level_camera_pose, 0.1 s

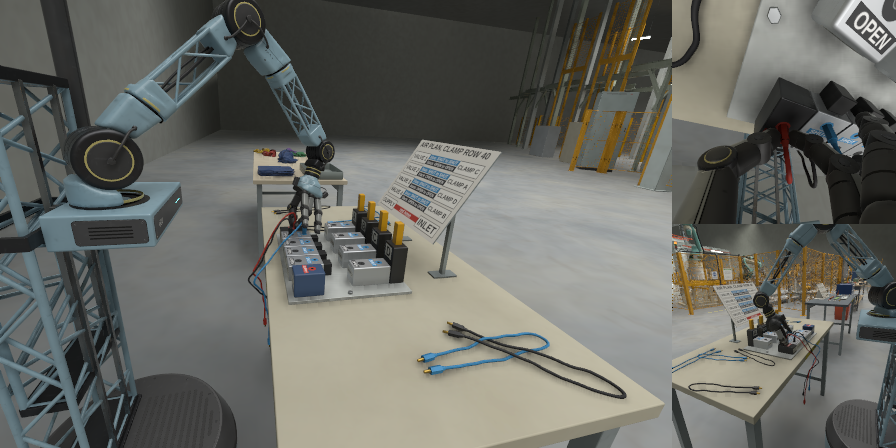R -128 366 1076, -27 89 -37, 64 -12 -76, 5, tips 0 -15 174, 30 98 176, 0 14 177, -30 104 172. Base. Camera 1309, 2 32 95, 100 -5 0
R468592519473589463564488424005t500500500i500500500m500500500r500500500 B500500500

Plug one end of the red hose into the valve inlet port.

R468594519472589464564489424000t500528485m500454470r500504497
